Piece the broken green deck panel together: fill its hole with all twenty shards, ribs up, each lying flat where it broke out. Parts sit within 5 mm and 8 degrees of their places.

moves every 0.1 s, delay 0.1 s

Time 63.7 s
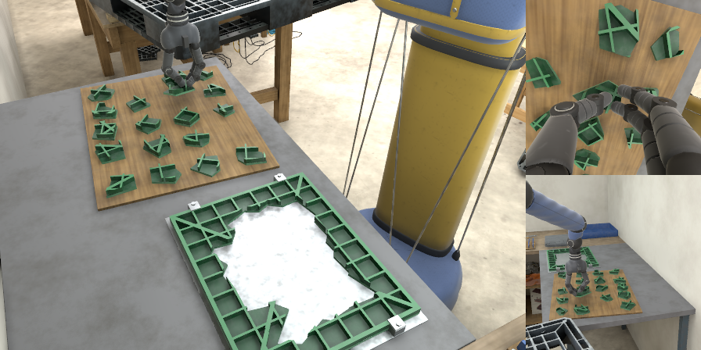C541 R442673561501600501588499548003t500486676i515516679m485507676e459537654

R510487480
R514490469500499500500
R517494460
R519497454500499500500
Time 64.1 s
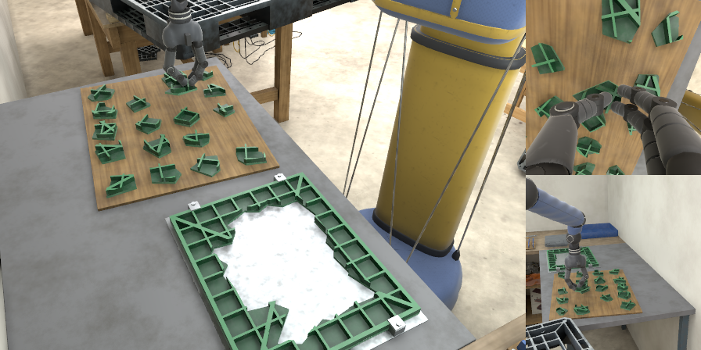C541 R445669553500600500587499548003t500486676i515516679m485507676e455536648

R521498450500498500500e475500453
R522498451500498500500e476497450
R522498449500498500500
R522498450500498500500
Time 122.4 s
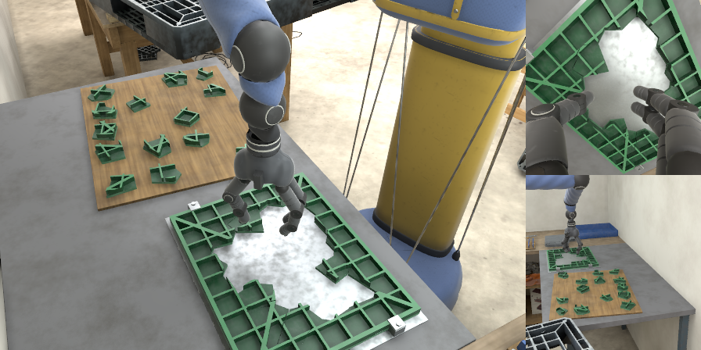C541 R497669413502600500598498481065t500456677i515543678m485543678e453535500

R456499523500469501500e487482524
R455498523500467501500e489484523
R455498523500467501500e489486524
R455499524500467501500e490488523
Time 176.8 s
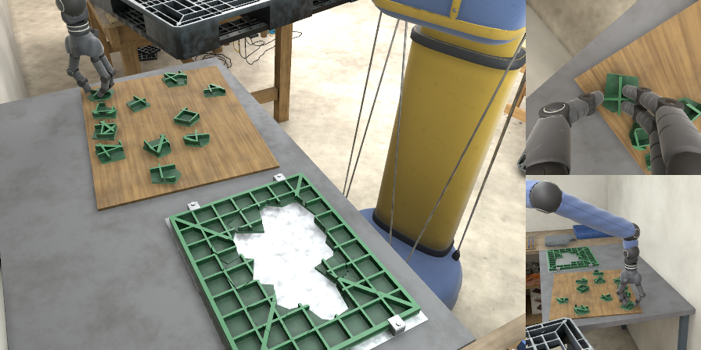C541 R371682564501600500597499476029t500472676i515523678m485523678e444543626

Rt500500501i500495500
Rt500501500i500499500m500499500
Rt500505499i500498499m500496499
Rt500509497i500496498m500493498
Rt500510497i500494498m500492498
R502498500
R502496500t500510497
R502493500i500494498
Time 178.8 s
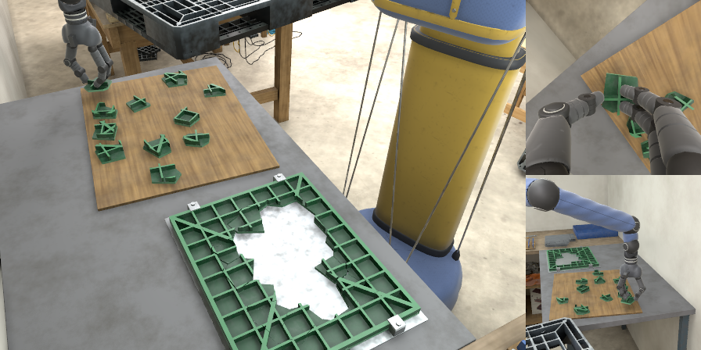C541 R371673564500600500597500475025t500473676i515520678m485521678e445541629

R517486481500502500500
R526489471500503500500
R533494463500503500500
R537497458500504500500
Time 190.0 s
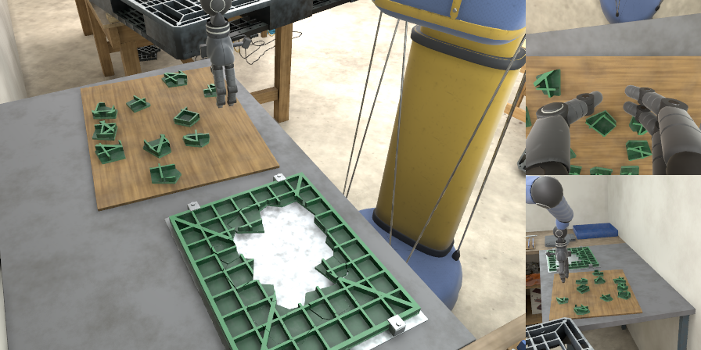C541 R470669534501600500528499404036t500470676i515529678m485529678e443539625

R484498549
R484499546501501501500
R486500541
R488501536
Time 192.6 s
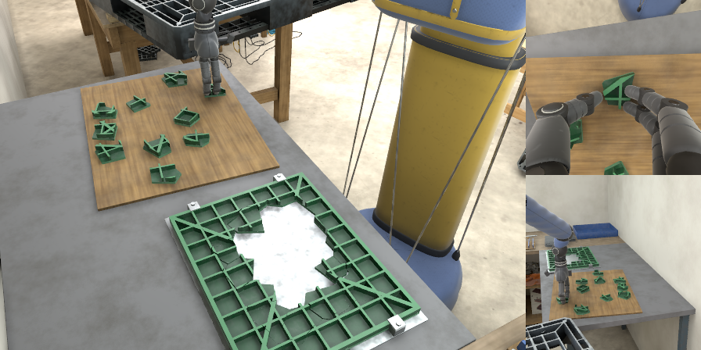C541 R458682568500600501526501403035t500470676i515528678m485528678e464539660

hold
Rt500505500i500496500m500496500
R502500500500500500500
R503500500m500496500
Rt500499500i500496500m500496500
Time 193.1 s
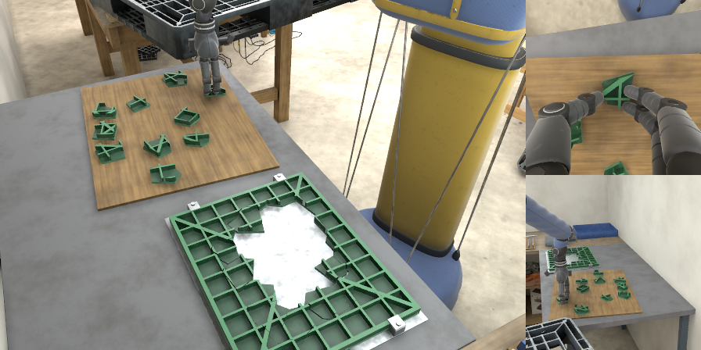C541 R458682568500600500526500403030t500473677i515526678m485526678e464539660

Rt500499500i500496501m500496501
hold
Ri500496501m500502501
Ri500495500
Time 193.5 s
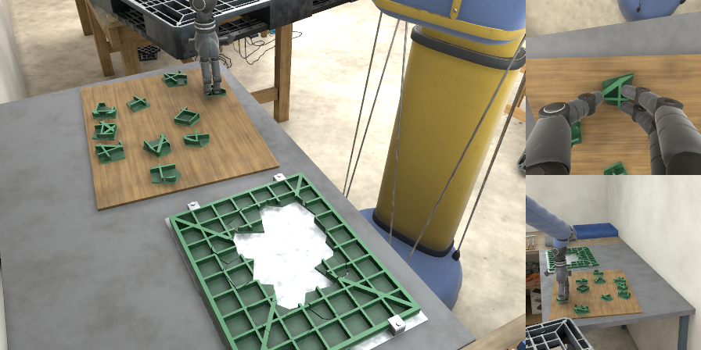C541 R459682568500600500526500403027t500472677i515522678m485522678e464539660

Rt500501500i500499500m500499500
Rt500505499i500498499m500495499
Rt500509497i500496498m500492497
Rt500511496i500493497m500491497
R501499501t500510497i500493498
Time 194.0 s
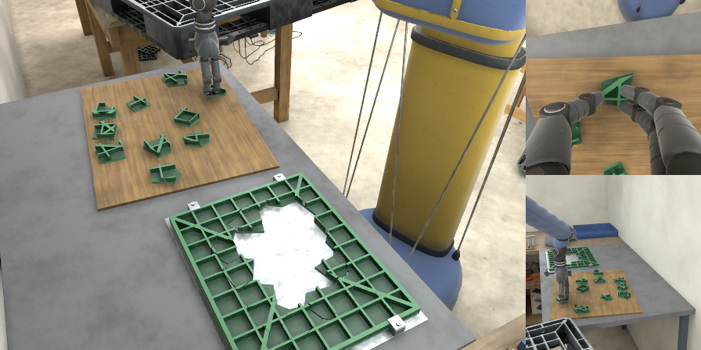C541 R459682568500600500526500403025t500473676i515520678m485521678e464539660

R501496500
R502493500m500493498
R502490500t500507498m500494499
R502488500t500506498i500495498m500495499
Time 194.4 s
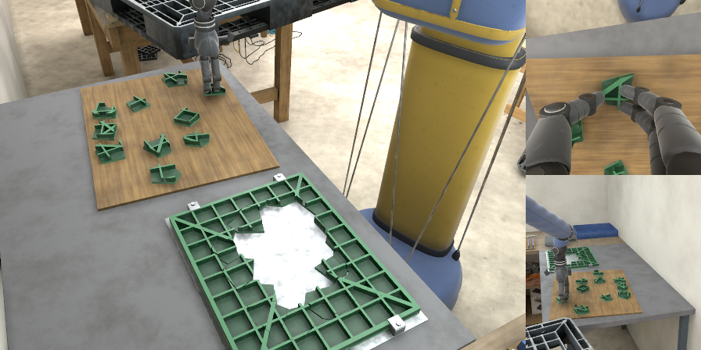C541 R459680568500600500526500403024t500474676i515520678m485521678e464539660

R501486500
R501486500
R501488500
R501491500
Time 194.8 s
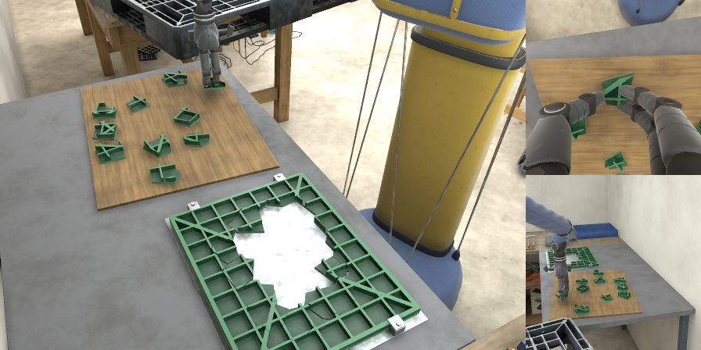C541 R459675568500600500526500403025t500474676i515521678m485521678e466539663

hold
hold
hold
R502498500
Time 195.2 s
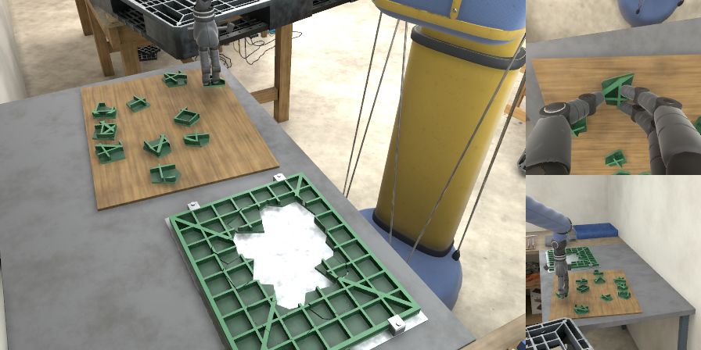C541 R458674568500600500526501403025t500474676i515521678m485521678e466538663

hold
R502498499
R502498499
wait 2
R503493497
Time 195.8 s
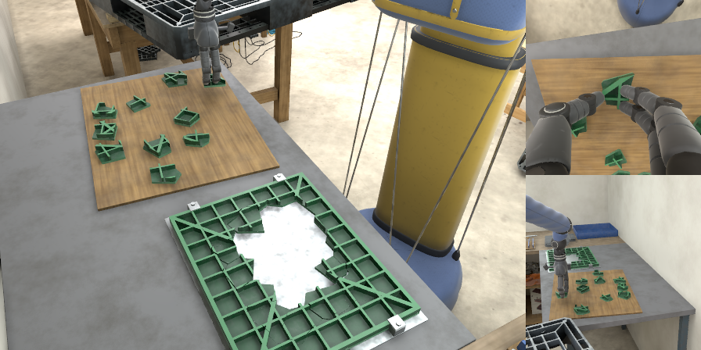C541 R459673568500600500526501403025t500474676i515521678m485521678e466538663

R505487491
R508487481500499500500
R512490471
R515494461e473499464
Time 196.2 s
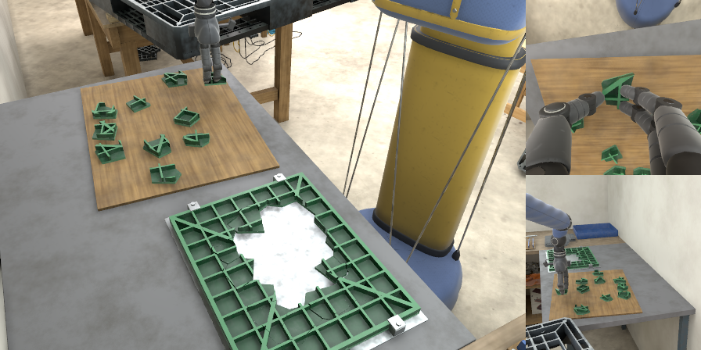C541 R460670564500600500526500404025t500474676i515521678m485521678e464538660

R517497454500499500500e469498454
R518497450
R520498451500499500500
R520498450500498500500
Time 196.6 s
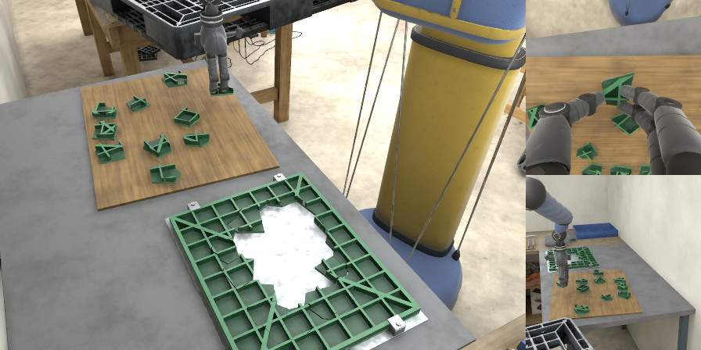C541 R467668544499600500527501404025t500474676i515521678m485521678e450538640

R519498450e476501443
R519498450499499499500e481500443
R520498450499498500500e483501445
R520498449499498500500e487504442
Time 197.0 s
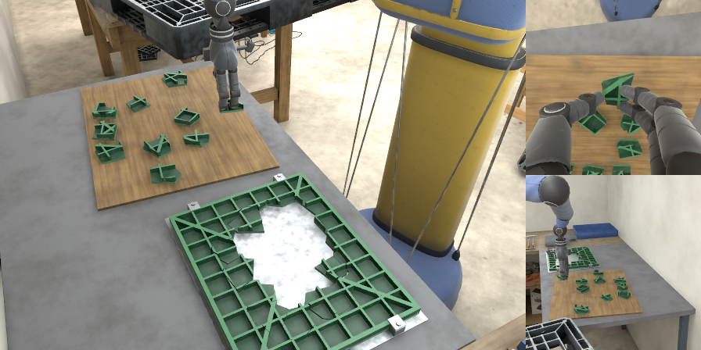C541 R474668522500600501530501404025t500474676i515521678m485521678e439539612

R519498449e490502441
R518499451499498500500
R520499450i500495499
R520499451500498500500m500494498
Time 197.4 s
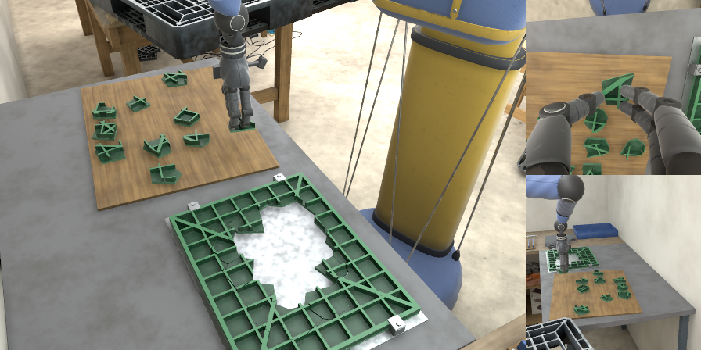C541 R482668499500600500532500405025t500474676i515521678m485521678e434539584

R519498450e500502446
R518498450499498500500e503500449
R519498449e505501450
R520498450499498500500
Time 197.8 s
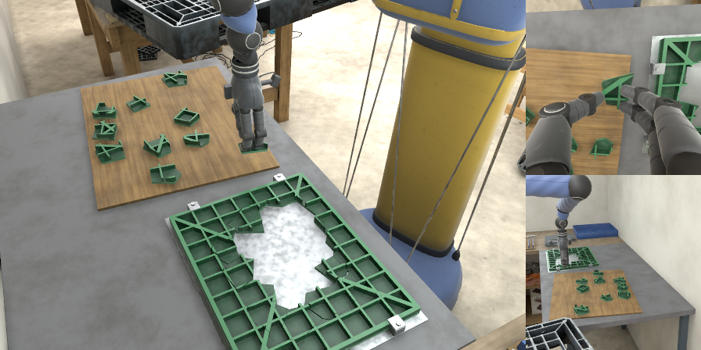C541 R490668477500600500535500406025t500474676i515521678m485521678e434541557

R519498451499498500500
R519498450499498500500
R519498450e514502453
R519499450499499500500e516502454
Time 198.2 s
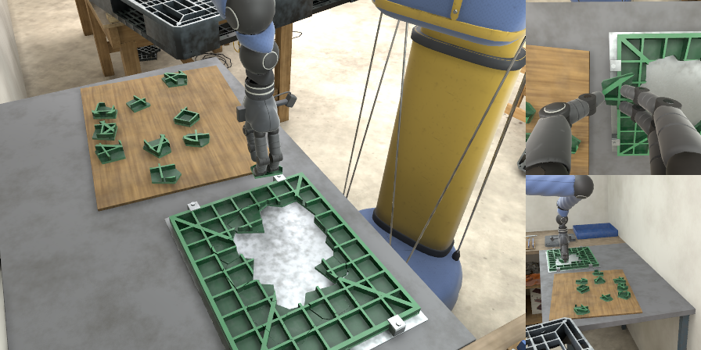C541 R498668454500600499538499407025t500474676i515521678m485521678e439543534

R519499450499498500500t500507498i500494498e517502456
R519499451t500508498i500493498m500493498
R519497450499498501500t500509498m500492498
R518498451t500508498m500493498
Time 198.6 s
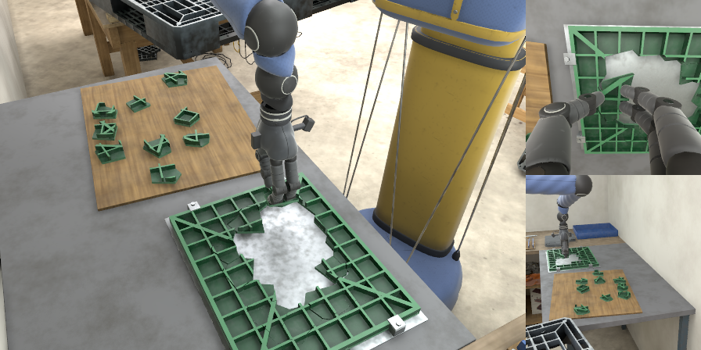C541 R506668431500600499539499408025t500474676i515520678m485521678e447543512

R519499450499499500500i500494498m500494498e523503461
R519499452499499500500e524503463
R518499453t500509497i500493498m500493498e526503463
R516501459499499500500e524503468
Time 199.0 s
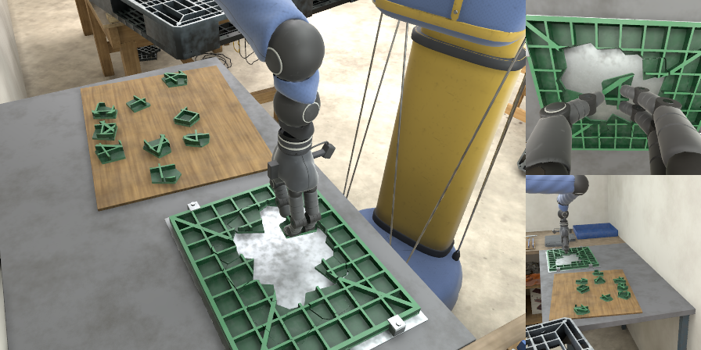C541 R513668409500600499541499409024t500474677i515520678m485521678e458544493

R514503465e522507473
R511507473e519509478
R508511480e515510484
R505512488499499501500
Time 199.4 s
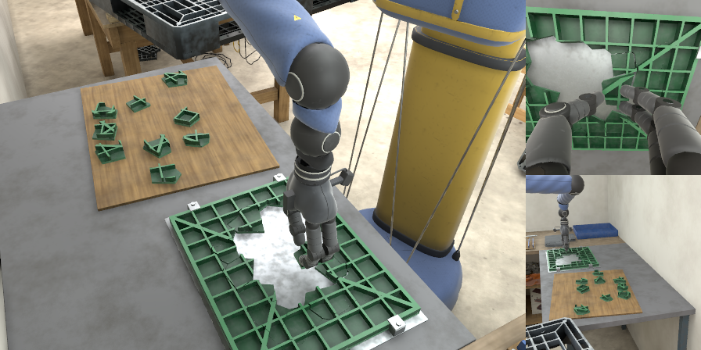C541 R519671393501600499542499409024t500474676i515520678m485521678e468546480

R503510495t500508497
R502507499t500507498i500494498m500494498
R502504501t500506498i500495498m500495498
R501502501
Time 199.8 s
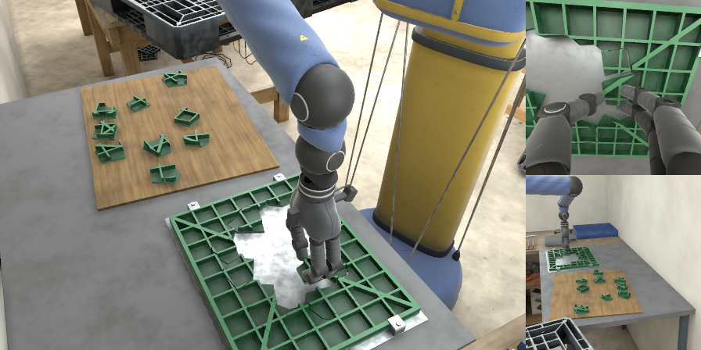C541 R520676389500600498543499410024t500474676i515520678m485521678e471549477

R501501500
hold
hold
hold
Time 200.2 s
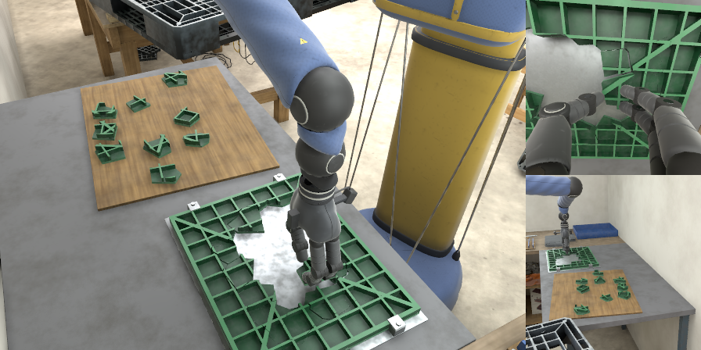C541 R520677389500600498543498410025t500473676i515520678m485521678e471550477

R501499501
hold
R500500501
hold
R501499501
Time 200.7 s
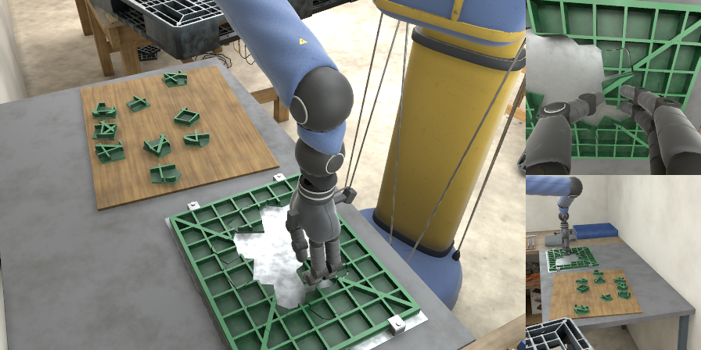C541 R520677389500600498543498410025t500473676i515520678m485521678e471550478

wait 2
R502499499
R502499499501500500500
R502500499
R502500499
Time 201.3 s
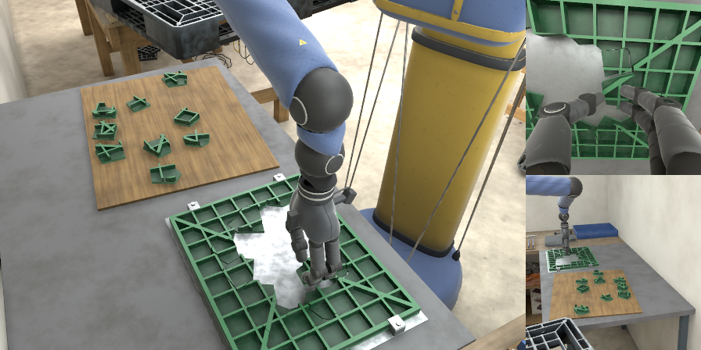C541 R520677389500600499543499410025t500473676i515520678m485521678e472550477

R502501500
R502502500
R502504500
R502505500
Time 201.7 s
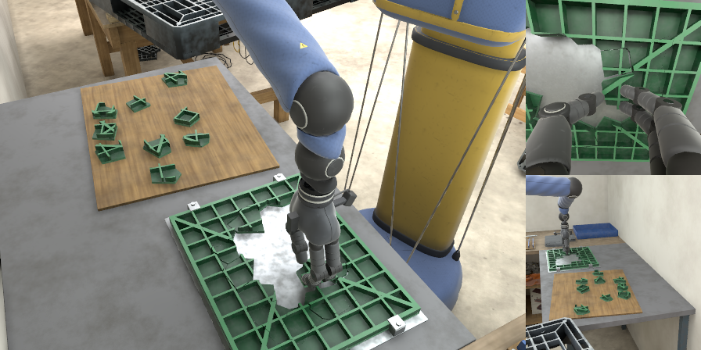C541 R520678389500600499543499410025t500473676i515520678m485521678e472551477

R501506500
R501506500
R501505501
R502504500
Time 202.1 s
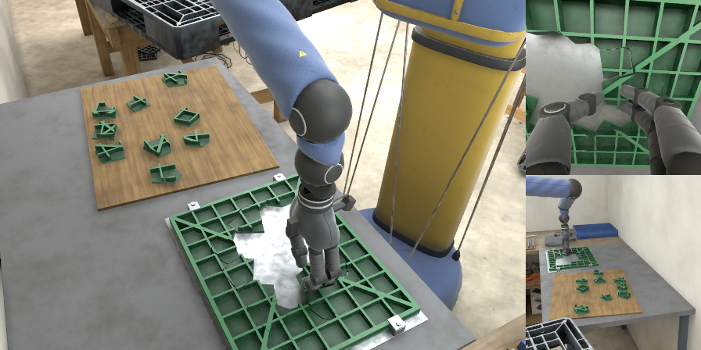C541 R520681389500600499543499410025t500473676i515520678m485521678e473553477

R502503500
R503502499
R503500499
R504499499
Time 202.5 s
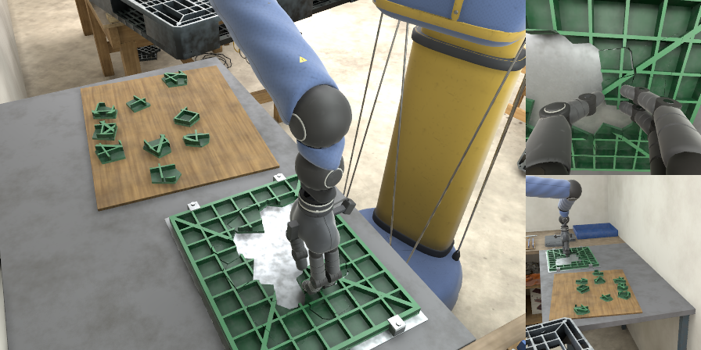C541 R520683389500600499543499410025t500473676i515520678m485521678e473554476

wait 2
Rt500506498i500496499m500496499
Rt500502500i500499500m500499500
Rt500499500i500501500m500501500
Rt500498500i500502500m500502500
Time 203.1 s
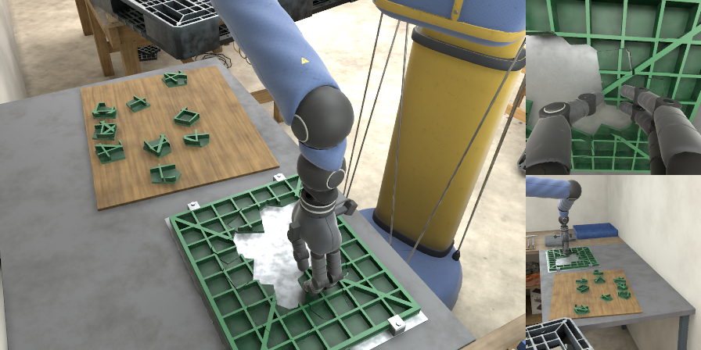C541 R521683389500600499543499410027t500472677i515521678m485522678e474554476

Rt500497500i500504500m500503500
Rt500497500m500504500
Rm500503500
Rt500500499
R501498500t500501500i500501500
hold
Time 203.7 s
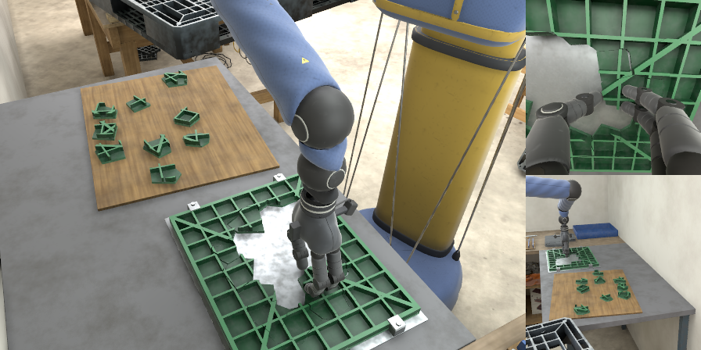C541 R521683389500600499543499410033t500469677i515524678m485525678e474554476

R501497500i500503500m500503500
R501494500i500503500
R501491500i500503500
R502489501
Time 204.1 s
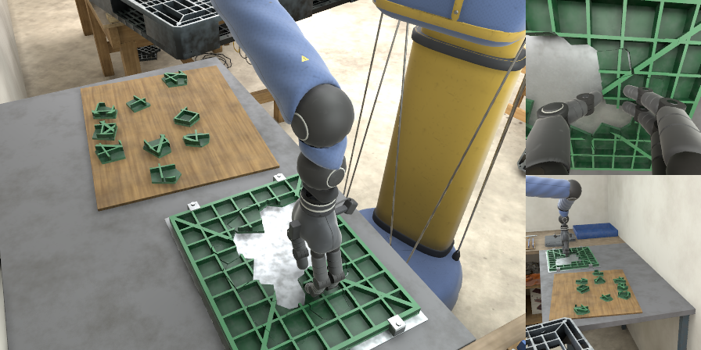C541 R521682388500600499543499410034t500470677i515526678m485527678e473554476

R502487501
R501488500
R501491500
R502493500
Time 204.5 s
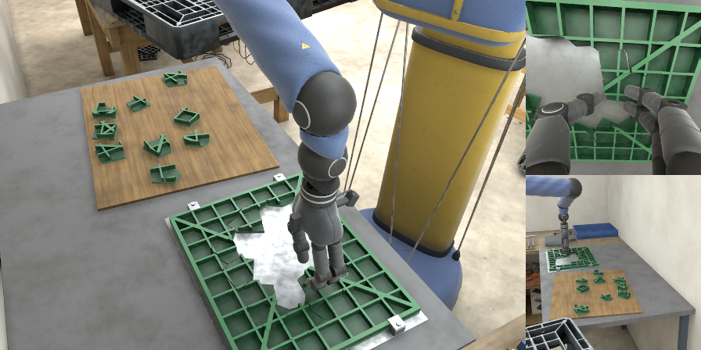C541 R521677389500600499543499410036t500470677i515528678m485528678e472551477

Re501497499
R501498500
R501498500
hold
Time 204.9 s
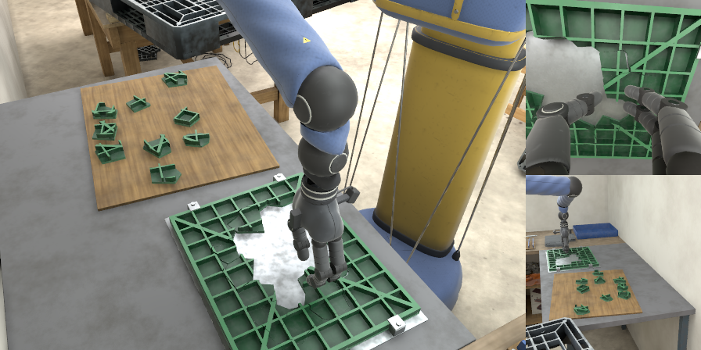C541 R521676389500600499543499410036t500470677i515528678m485528678e472549477

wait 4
R502499500
hold
R502499500
hold
hold
R496494500499500499500
R488490500497500498500
R477491501495500497500
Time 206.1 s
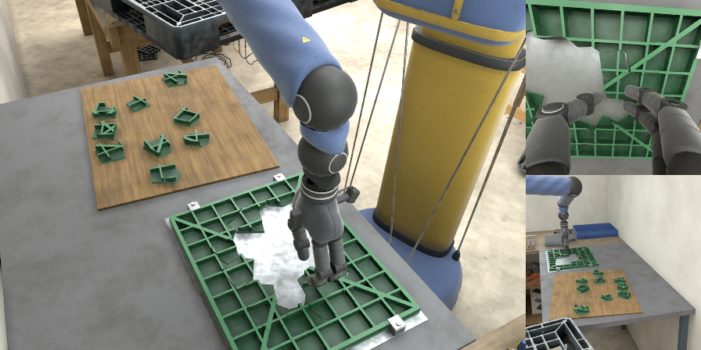C541 R520675388501600498543498410036t500470677i515528678m485528678e471549477

R469494502493500496500
R465497502491500496500e471502538
R463499502490501495500
R468499502491500496500
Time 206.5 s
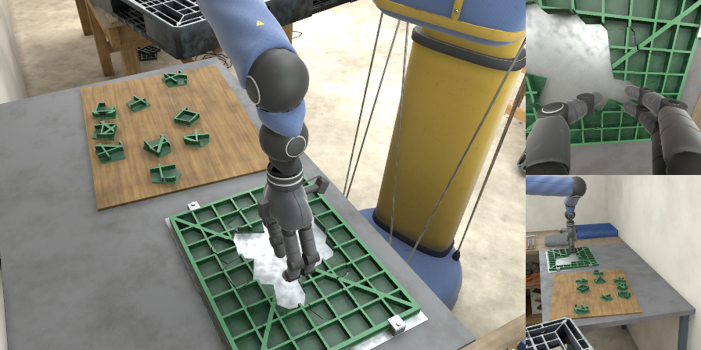C541 R507673389506599488543487411036t500470677i515528678m485528678e461549491

R474499501494500497500
R483501500496500498500
R490502500
R496503500499500500500
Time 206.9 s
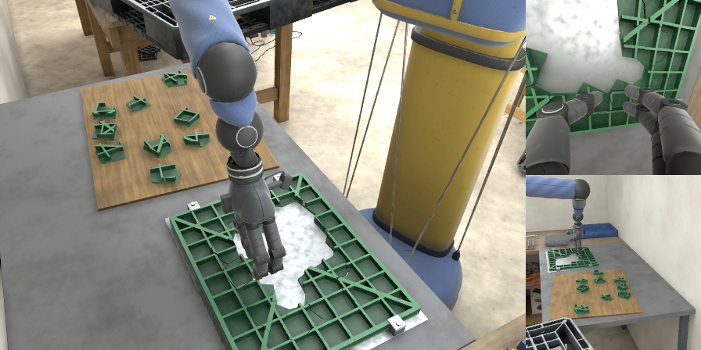C541 R495673389511597479542476412036t500470677i515528678m485528678e453551503

R500503500
R501502501
R501501501
hold
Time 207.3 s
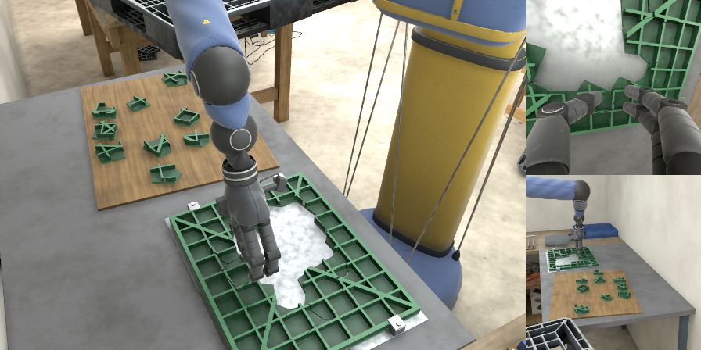C541 R494675389511597478541475412036t500470677i515528678m485528678e452552504

R502499500
hold
hold
hold
R502502500
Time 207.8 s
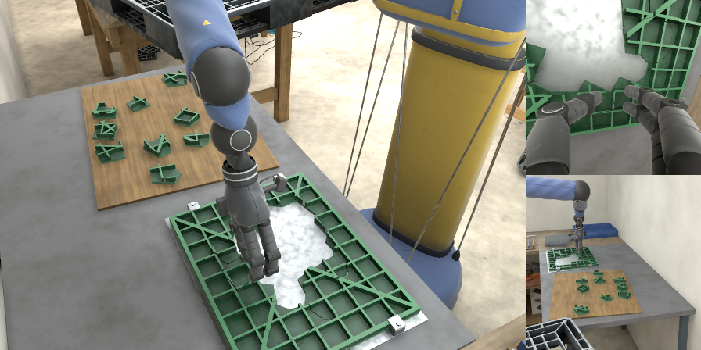C541 R494675389511597478541475412036t500470677i515528678m485528678e452552504

R502505499
R502506499
R501505499
R501504500
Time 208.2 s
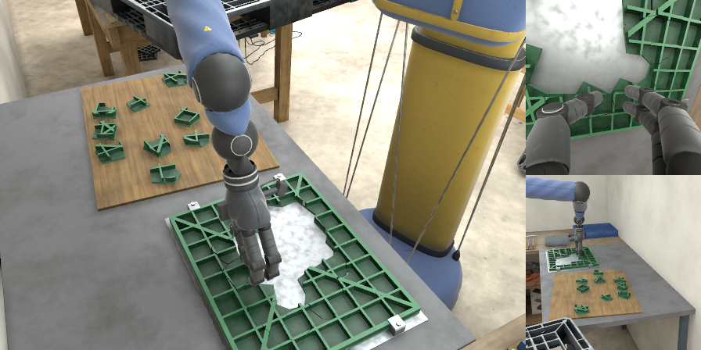C541 R494678389511597478541475412036t500470677i515528678m485528678e453554503

R502502500
Re501500499
R501502499
R501502498
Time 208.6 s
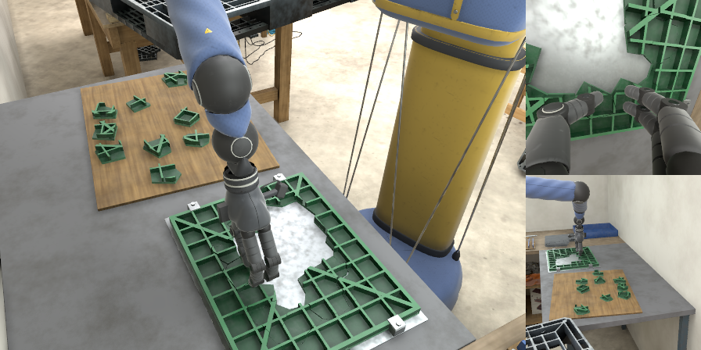C541 R494678389511597478541476412034t500471676i515528678m485528678e453554503

R502501498t500498501
R502501498499500500500t500497501
R502501499
R502499500
R502496500t500497501
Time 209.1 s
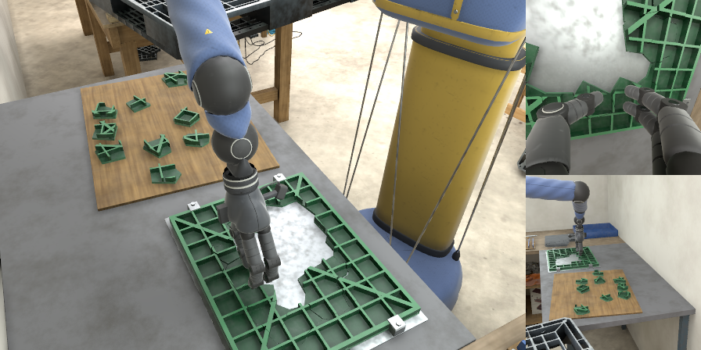C541 R494678388511597478541476412034t500471676i515528678m485528678e454554502

R502491500
R502487501t500499500
R502487501t500501500
R501489500
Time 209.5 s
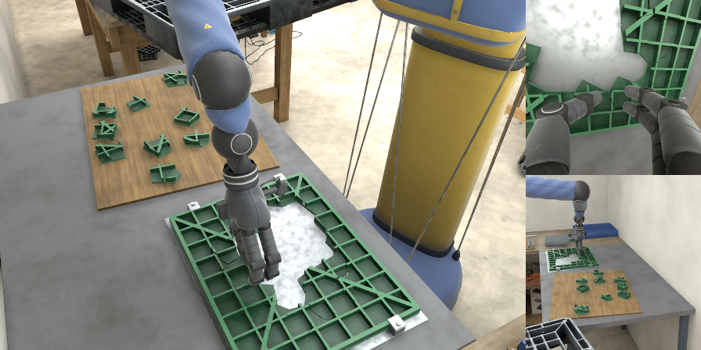C541 R494675388511597477541475412037t500469677i515528678m485528678e453552503

R501493500
R501496500
hold
R502498500
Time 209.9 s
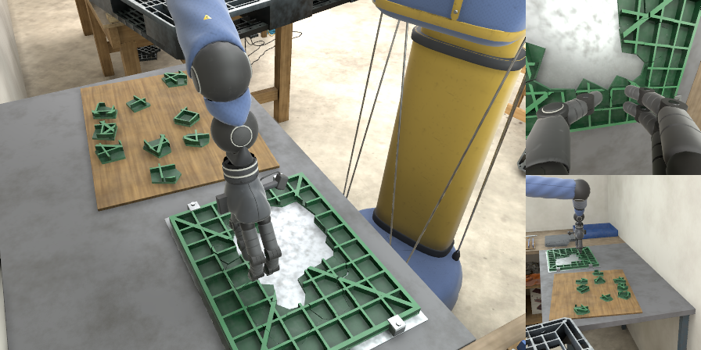C541 R494672388511597477541475412036t500470677i515528678m485528678e453551504

R502498500
hold
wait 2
R499495506t500496500i500505500m500504500
R497491513
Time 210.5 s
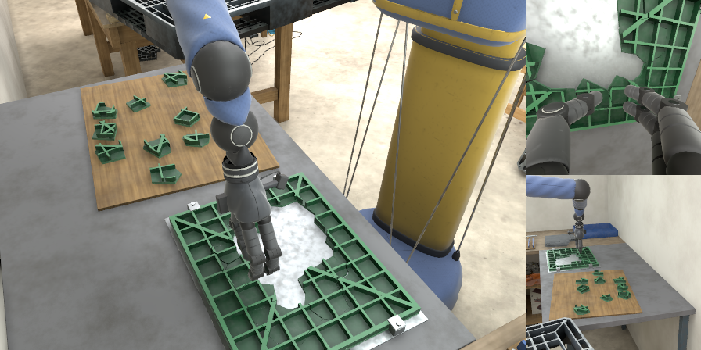C541 R494672388511597478541475412036t500470677i515528678m485528678e453551503

R493490523i500504500m500504500e489492518
R490493532501499501500
R486496541
R483499548502498500500
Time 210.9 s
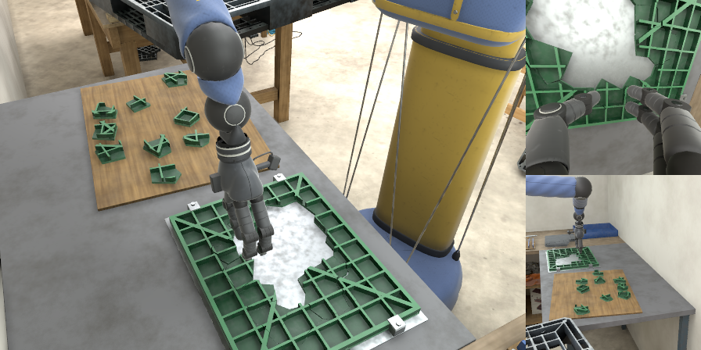C541 R490669400510597478542476413044t500466677i515533678m485532678e448547512

R483499551502498500500e483495542
R483499551502498501500e485494542
R483499550502498501500e487496542
R483499551502498501500e488495544
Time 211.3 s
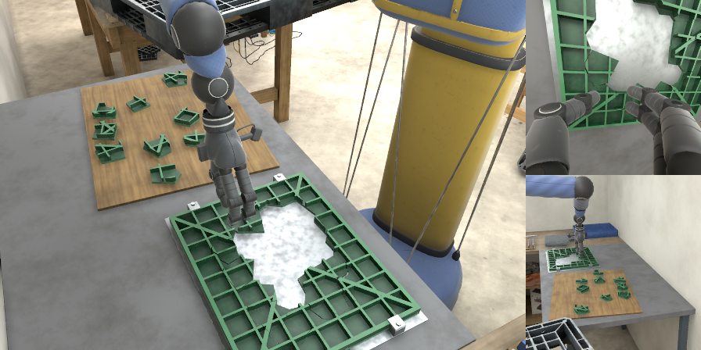C541 R482669423510598480545478413044t500466677i515533678m485533678e440545532

R483499552503497501500e489493545
R482499552503497501500e491496546
R482499551503497501500e493495545
R482499552e495493545
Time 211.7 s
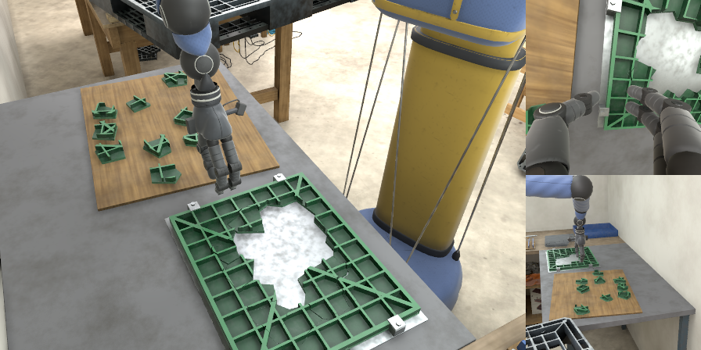C541 R473669446509598483549481415044t500466677i515533678m485533678e435543552

R483499552503498501500
R483498551503497501500
R483499551503497501500
R483499551502497501500e502495546
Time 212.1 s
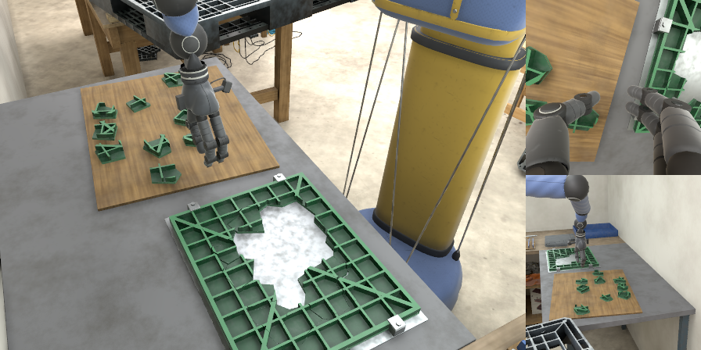C541 R465669470508599487552484416044t500466677i515533678m485533678e433540573

R482499551502497501500
R482498550503497502500
R483499551503497502500
R483499552503498501500e509496545
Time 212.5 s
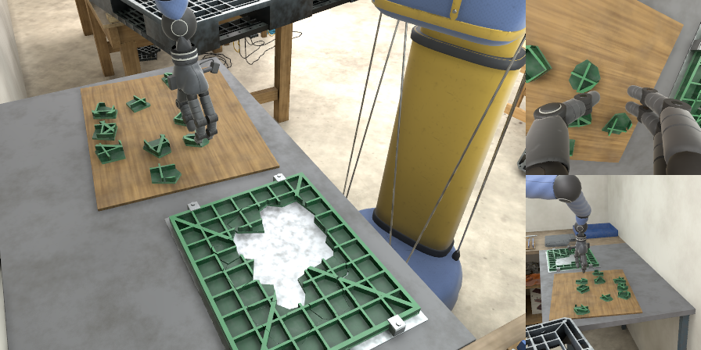C541 R457669493506599490556488418044t500466677i515533678m485533678e435538595

R482499552503498501500e511496547
R482498551502497502500e513497546
R483499551502497502500
R483499551502497502500
